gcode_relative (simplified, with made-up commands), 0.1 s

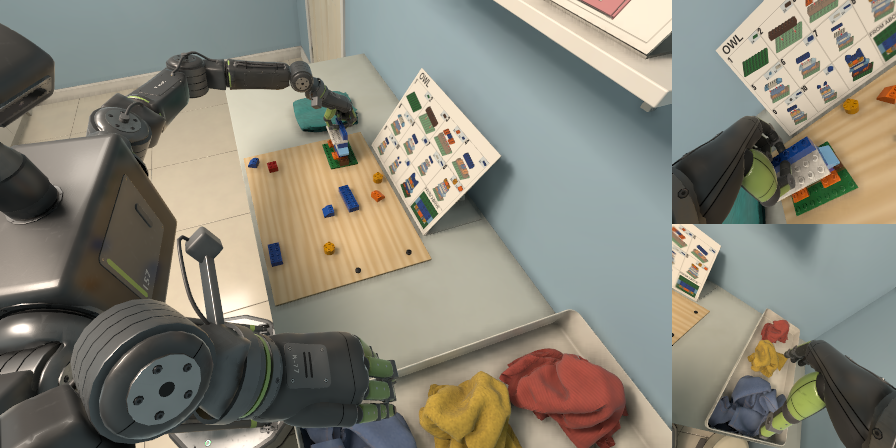R 370 -261 414, 0 0 -100, 100 0 0, 96, tips 15 -12 123, 21 106 124, 4 106 125, -13 107 122, -28 104 102. L 522 549 116, 4 -2 -100, -99 -11 -3, 4, tips 17 -33 106, 19 -59 109, 6 -45 63, -10 -43 56, -22 -42 51. Base. Camera 377 -349 820, 7 59 -80, 99 -16 -3

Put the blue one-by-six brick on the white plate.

T2 G91 G1 X0.2 Y-0.2 Z-0.7 A0.0 B0.0 C0.0 S0.0
